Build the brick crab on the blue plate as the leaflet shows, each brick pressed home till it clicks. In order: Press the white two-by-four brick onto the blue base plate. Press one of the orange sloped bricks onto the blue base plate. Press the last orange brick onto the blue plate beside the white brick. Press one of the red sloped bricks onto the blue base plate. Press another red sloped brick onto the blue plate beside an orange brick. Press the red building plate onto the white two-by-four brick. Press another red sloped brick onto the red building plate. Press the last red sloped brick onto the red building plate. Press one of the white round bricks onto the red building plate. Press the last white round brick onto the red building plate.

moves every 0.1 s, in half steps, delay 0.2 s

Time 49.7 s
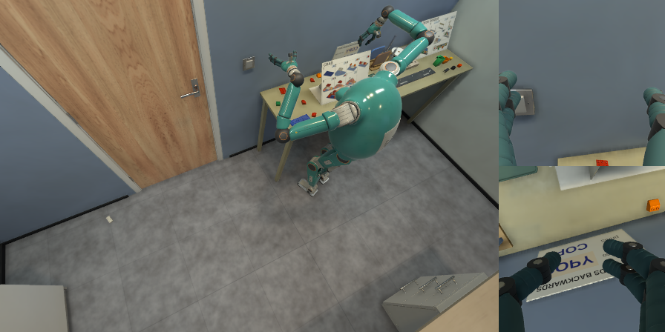C561 R723756652482598506404483480043t500469646i512530647m488530647e780706590 L560713549475507597596493525126t500575645i512426647m488426647e561760441

R452488478486534502500
R458490480486536502500
R462490482486536500500
R466492484486534500500
R468492486484534502500
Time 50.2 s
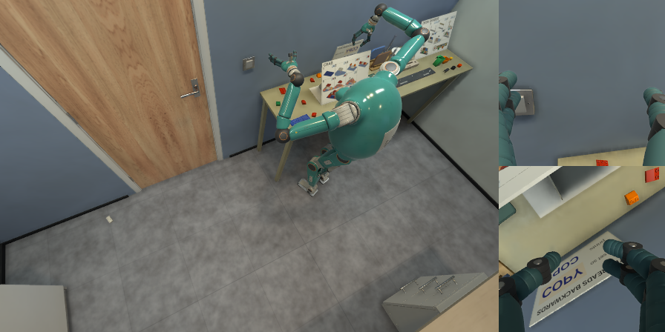C561 R710753646482598499403483514043t500469646i512530647m488530647e774705596 L560713549475507597597493525126t500575645i512426647m488426647e561760441

R470494486484534502500
R472494486484534500500
R470494486484534500500
R468492488484534500500
R468492488484534500500
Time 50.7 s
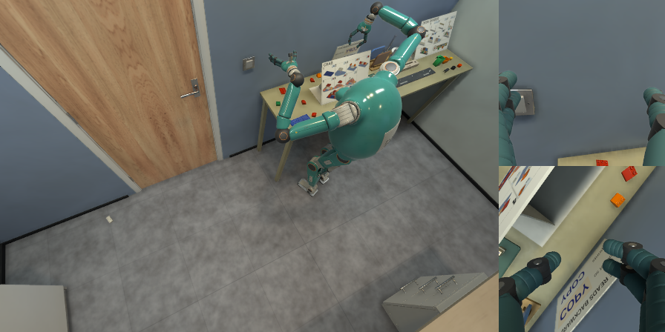C561 R702751642480597490412487546043t500469646i512530647m488530647e770705600 L560713549475507597597493525126t500575645i512426647m488426647e561760441

R468492486486534502500
R466492484486534502500e486492506
R466492484486534502500
R466492486486532502500
R472494488488528500500
